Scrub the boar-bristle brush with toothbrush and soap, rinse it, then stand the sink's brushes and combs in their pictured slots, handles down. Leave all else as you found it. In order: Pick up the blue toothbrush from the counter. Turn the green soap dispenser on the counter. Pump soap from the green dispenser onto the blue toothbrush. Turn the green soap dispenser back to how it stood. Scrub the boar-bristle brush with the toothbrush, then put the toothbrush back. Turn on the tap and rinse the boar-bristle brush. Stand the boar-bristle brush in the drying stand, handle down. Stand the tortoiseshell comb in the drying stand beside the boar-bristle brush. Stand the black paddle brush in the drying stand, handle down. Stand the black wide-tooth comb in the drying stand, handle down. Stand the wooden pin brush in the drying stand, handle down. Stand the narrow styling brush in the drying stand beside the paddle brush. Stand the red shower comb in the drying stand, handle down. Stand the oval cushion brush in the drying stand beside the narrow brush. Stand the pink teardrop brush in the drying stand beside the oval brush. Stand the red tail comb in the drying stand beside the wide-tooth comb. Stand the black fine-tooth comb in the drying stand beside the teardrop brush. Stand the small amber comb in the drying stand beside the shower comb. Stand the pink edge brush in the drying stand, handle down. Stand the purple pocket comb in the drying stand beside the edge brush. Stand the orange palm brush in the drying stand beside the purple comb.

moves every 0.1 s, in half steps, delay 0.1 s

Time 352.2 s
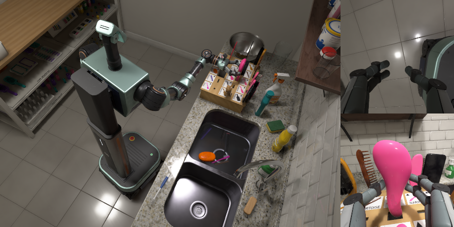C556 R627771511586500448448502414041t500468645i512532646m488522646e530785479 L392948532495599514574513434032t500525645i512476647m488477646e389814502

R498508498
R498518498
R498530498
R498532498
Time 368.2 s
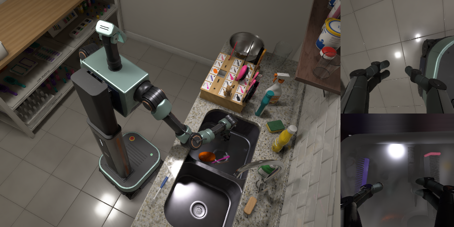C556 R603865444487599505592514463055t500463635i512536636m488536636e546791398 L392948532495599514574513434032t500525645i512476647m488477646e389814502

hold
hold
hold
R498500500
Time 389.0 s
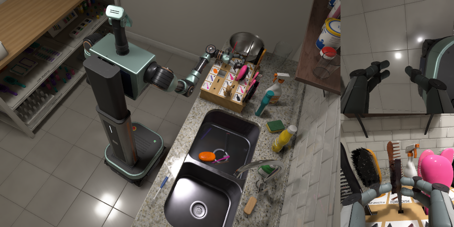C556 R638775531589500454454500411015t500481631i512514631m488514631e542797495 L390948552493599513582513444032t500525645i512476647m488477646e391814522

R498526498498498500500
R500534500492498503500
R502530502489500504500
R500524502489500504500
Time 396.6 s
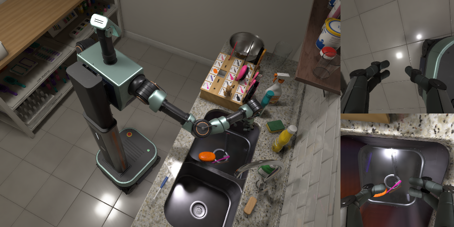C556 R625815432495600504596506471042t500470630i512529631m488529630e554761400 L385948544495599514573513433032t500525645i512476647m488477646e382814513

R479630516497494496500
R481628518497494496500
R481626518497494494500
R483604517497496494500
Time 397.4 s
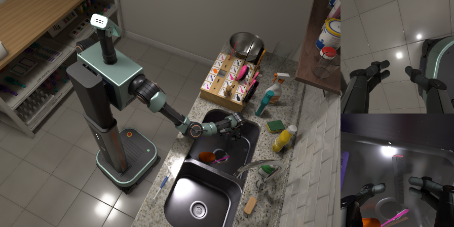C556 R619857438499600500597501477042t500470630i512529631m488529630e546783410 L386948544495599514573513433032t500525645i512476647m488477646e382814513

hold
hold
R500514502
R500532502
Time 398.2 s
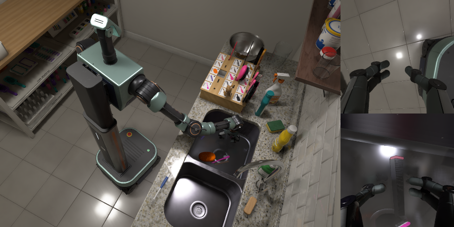C556 R620866438500600500597500477042t500470630i512529631m488529630e546786415 L386948544495599514573514433032t500525645i512476647m488477646e382814513

R498508500
hold
hold
hold
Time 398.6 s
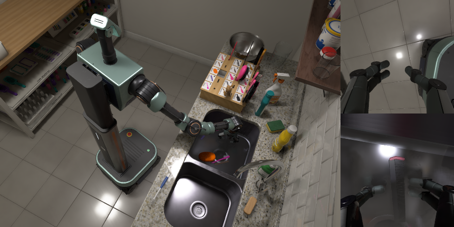C556 R620869438500600500597500477042t500470630i512529631m488529630e546787417 L386948544495599514573513433032t500525645i512476647m488477646e382814513

hold
R498500500
R498502500t500506500i500495500m500495500
hold
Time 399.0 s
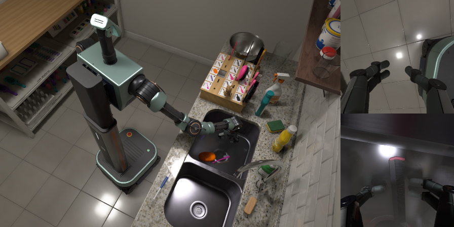C556 R620869438500600500597500477042t500470630i512529631m488529630e546787417 L385948544495599514573513433032t500525645i512476647m488477646e382814513

Rt500505500i500495500m500495500
Rt500503500i500495500m500495500
Ri500495500m500495500
Rt500502500i500495500m500495500
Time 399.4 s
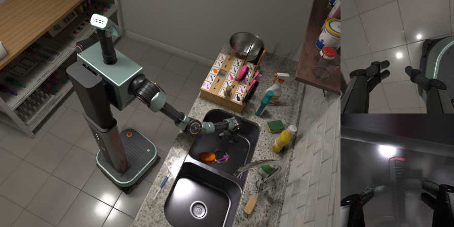C556 R620869438500600500597500477029t500476630i512523631m488522630e546787418 L386948544495599514573513433032t500525645i512476647m488477646e382814513

Rt500503499i500495500m500495500
Rt500503499i500495500m500495500
Rt500504500i500495500m500495500
Rt500504500i500495500m500495500
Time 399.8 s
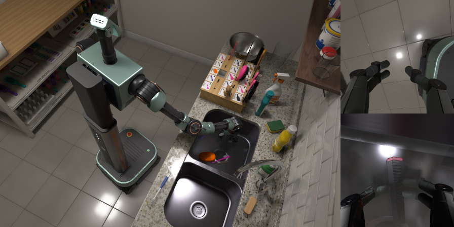C556 R620869438500600500597500477021t500479629i512518630m488517630e546787418 L386948544495599514573513433032t500525645i512476647m488477646e382814513

R498498498t500499500i500499500m500499500
R498500498t500504498i500497498m500496498
R498502498t500507496i500494497m500494497
Rt500510496i500493497m500492497
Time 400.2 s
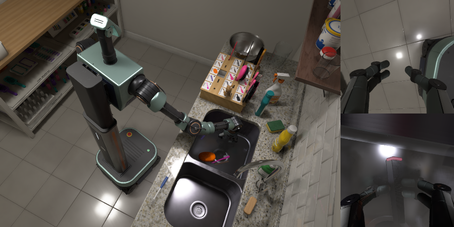C556 R620869438500600500597500477020t500478630i512516631m488516631e546787418 L385948544495599514573513433032t500525645i512476647m488477646e382814513

hold
R498502498
Ri500492496m500492496
hold
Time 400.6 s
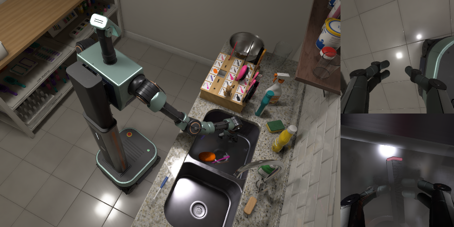C556 R620869438500600500597499477020t500479630i512516631m488516631e546787418 L385948544495599514573513433032t500525645i512476647m488477646e382814513

hold
hold
hold
hold
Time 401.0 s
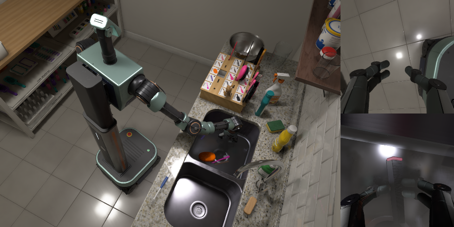C556 R620869438500600500597500477020t500479630i512516631m488516631e546787418 L385948544495599514573513433032t500525645i512476647m488477646e382814513

hold
hold
hold
hold
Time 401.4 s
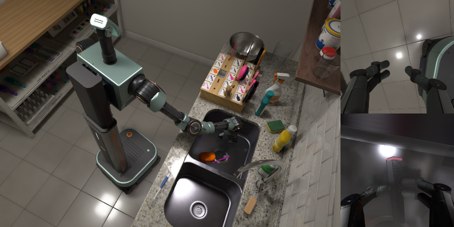C556 R620869438500600500597500477020t500479630i512516631m488516631e546787418 L385948544495599514573513433032t500525645i512476647m488477646e382814513

hold
hold
R498492498
R498484498
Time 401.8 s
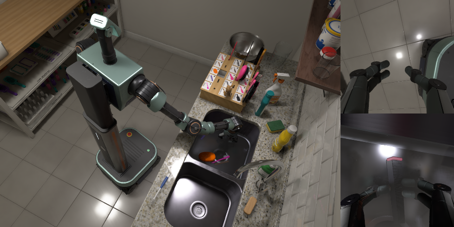C556 R620869438500600500597500477020t500479630i512516631m488516631e546787418 L385948544495599514573513433032t500525645i512476647m488477646e382814513

R498462498
R500438498
R514410485500504498500
R528388475500510498500
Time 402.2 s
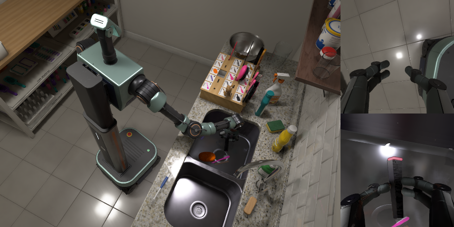C556 R620860438501600500597499477019t500479631i512516631m488516631e546785413 L386948544495599514573514433032t500525645i512476647m488477646e382814513

R537372471499512496500
R540364474499514494500
R541362480498516490500
R540362487497518486500
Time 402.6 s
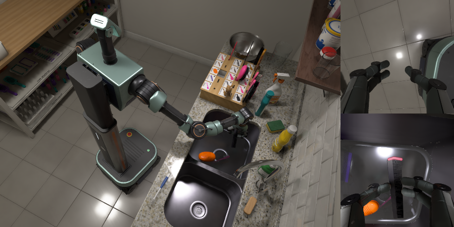C556 R628835432504600499595496468019t500479631i512516631m488516631e550774405 L386948544495599514573514433032t500525645i512476647m488477646e382814513

R539362493497518482500
R536364496496518480500
R535362500496520478500
R531362502498520476500
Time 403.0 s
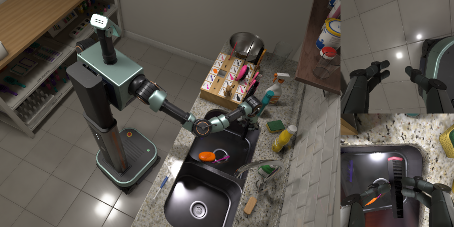C556 R637807431516599495588483456019t500479631i512516631m488516631e555763402 L386948544495599514573514433032t500525645i512476647m488477646e382814513

R526360509497520472500
R521364514494518469500
R513362526494516465500
R506368533493516461500
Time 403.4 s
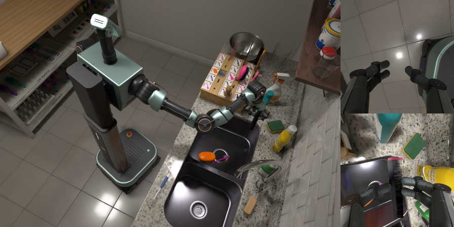C556 R643779433535593489576465446019t500479631i512516631m488516631e558757405 L386948544495599514573514433032t500525645i512476647m488477646e382814513

R500374545491518453500
R496390554493520448500
R488410565494524446500
R479430575498526443500
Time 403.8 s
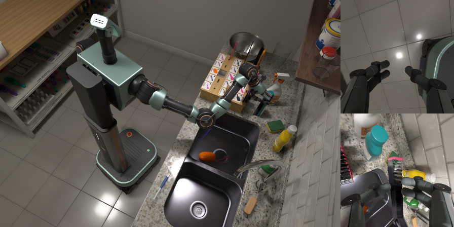C556 R644754442561576478552440439019t500479631i512516631m488516631e561758414 L386948544495599514573514433032t500525645i512476647m488477646e382814513

R466448583504530444500
R456462583511532447500
R446476583520532452500
R444490581524532453500
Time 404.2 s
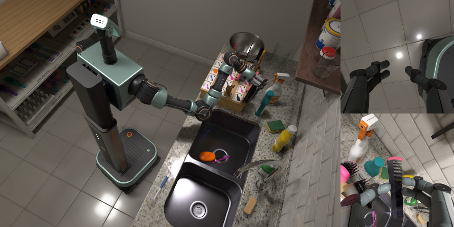C556 R638743458579551465513430429019t500479631i512516631m488516631e560770434 L386948544495599514573514433032t500525645i512476647m488477646e382814513

R446506583531532450500
R456522583535528447500
R466536581537522445500
R470546579539518444500
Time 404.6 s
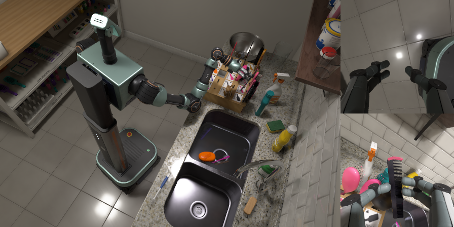C556 R629745476585530457475451417019t500479631i512516631m488516631e548784456 L385948544495599514573513433032t500525645i512476647m488477646e382814513

R471550574537512445500
R472552570535506447500
R473556562532502453500
R477556551528500462500
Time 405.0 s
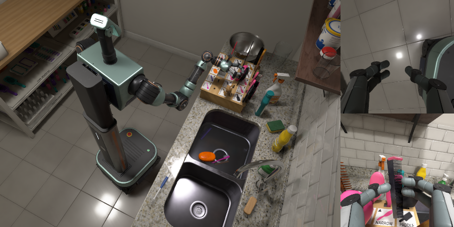C556 R624755492589508456457486411019t500479631i512516631m488516631e530795467 L385948544495599514573513433032t500525645i512476647m488477646e382814513

R487550529516498479500
R495538507
R499520496
hold
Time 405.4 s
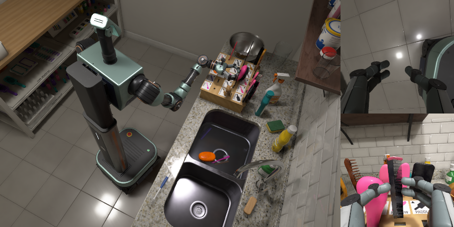C556 R621765497590500457457500410019t500479631i512516631m488516631e522800469 L385948544495599514573513433032t500525645i512476647m488477646e382814513

hold
hold
R500500498500502500500
R497504496500504500500
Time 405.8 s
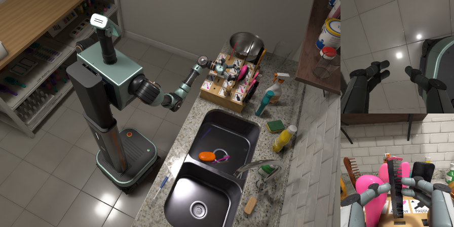C556 R621765497590500457457500410019t500479631i512516631m488516631e522800469 L385948544495599514573513433032t500525645i512476647m488477646e382814513

R497508496500504500500
R496510499500504502500
R498510498500506502500
R497510496
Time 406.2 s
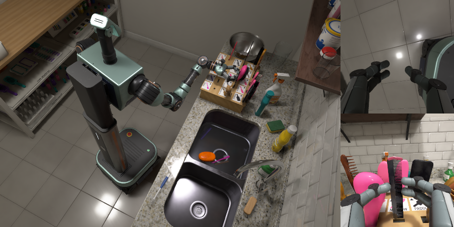C556 R621767497589501454454500411019t500479631i512516631m488516631e521800469 L385948544495599514573513433032t500525645i512476647m488477646e382814513

R497510496
R498510498
R500510498
R500510498
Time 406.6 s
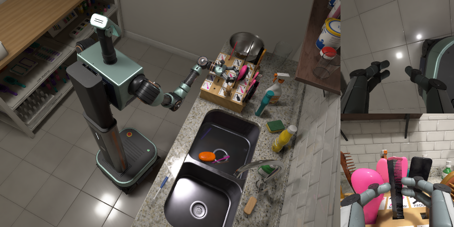C556 R621770497588501453453500412019t500479631i512516631m488516631e521800469 L385948544495599514573513433032t500525645i512476647m488477646e382814513

R500506498
hold
hold
R498510498
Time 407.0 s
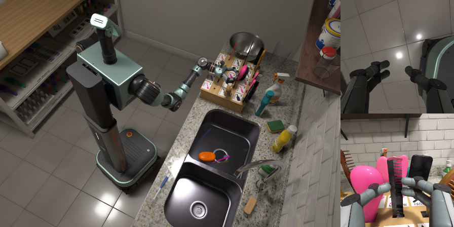C556 R621771497588501453453500412019t500479631i512516631m488516631e521800469 L385948544495599514573513433032t500525645i512476647m488477646e382814513

R497522496
R497532496502500500500
R499532496504498499500
R497532496506498499500
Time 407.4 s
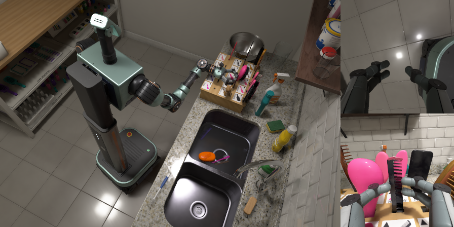C556 R621776496588501453453500412019t500479631i512516631m488516631e520801468 L385948544495599514573513433032t500525645i512476647m488477646e382814513

R497526494508500497500
R497518494508500497500
R497512494506500497500t500508496i500494498m500494498
R497506496t500503499i500498499m500498499
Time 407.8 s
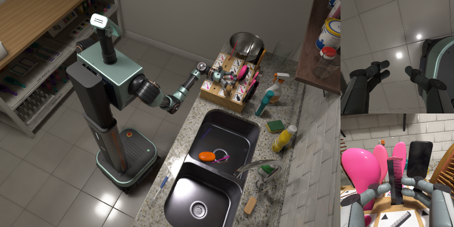C556 R620781496588502453453505412019t500479631i512516631m488516631e518803466 L385948544495599514573513433032t500525645i512476647m488477646e382814513

R500502498t500499500i500501500m500501500
Rt500497500i500502500m500502500
Rt500496500i500504500m500504500
Rt500493500i500509500m500509500
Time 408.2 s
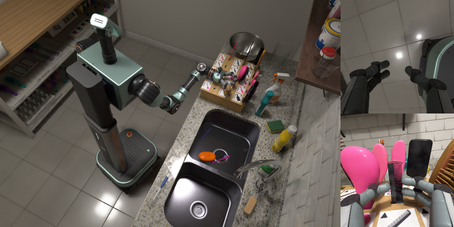C556 R620782496588501453453506412022t500477631i512517631m488517631e518803466 L385948544495599514573513433032t500525645i512476647m488477646e382814513

Rt500497499m500507500
hold
Rt500501499
hold
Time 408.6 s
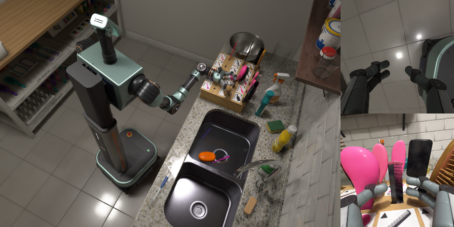C556 R620782496588501453453506412033t500473630i512525631m488524631e518803466 L385948544495599514573513433032t500525645i512476647m488477646e382814513

hold
hold
hold
hold
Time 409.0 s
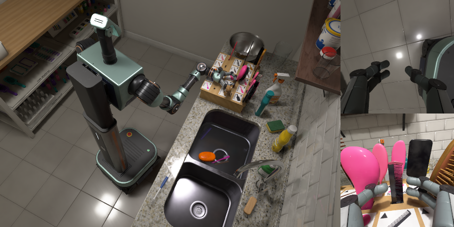C556 R620782496588501453453506412033t500474629i512525631m488524631e518803466 L385948544495599514573513433032t500525645i512476647m488477646e382814513

hold
R485496505
R470492514500500502500
R455476522497500507500
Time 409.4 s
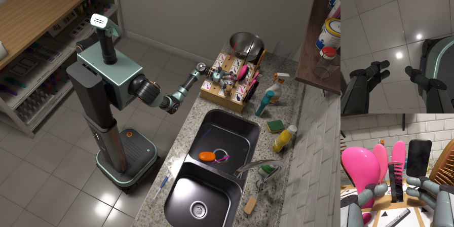C556 R619782496588502453453506412033t500474629i512525631m488524631e518803466 L385948544495599514573513433032t500525645i512476647m488477646e382814513

R450458529494498513500t500497500i500503500m500504500
R470430528492492524500t500495500i500505500m500506500
R500410520494486534500t500495500
R538408507503480536500
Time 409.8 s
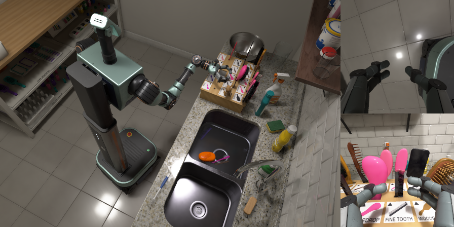C556 R612772503589511456456497410040t500471629i512528631m488528631e513802473 L385948544495599514573513433032t500525645i512476647m488477646e382814513

R567416498509476537500
R579432488511472537500
R578438480510470535500
R570442473510466533500
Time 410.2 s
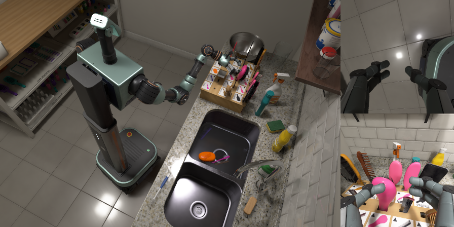C556 R625757502589536473474493404044t500469629i512530631m488530631e531790474 L386948544495599514573513433032t500525645i512476647m488477646e382814513

R562446470508464531500
R548454471505466528500
R532464476504472522500
R514482485502484512500
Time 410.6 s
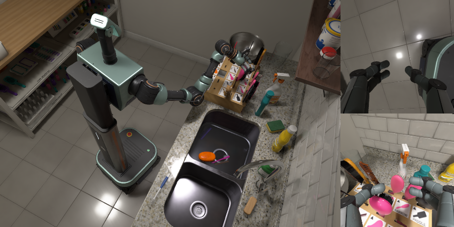C556 R637747497583555495498494400044t500469629i512530631m488530631e551776463 L385948544495599514573513433032t500525645i512476647m488477646e382814513

R503492495
hold
hold
hold
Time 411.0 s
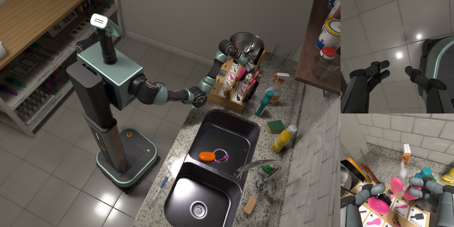C556 R638746496582558499503495400044t500469629i512530631m488530631e555772459 L385948544495599514573513433032t500525645i512476647m488477646e382814513

hold
B501500495
B504500482
B508500463
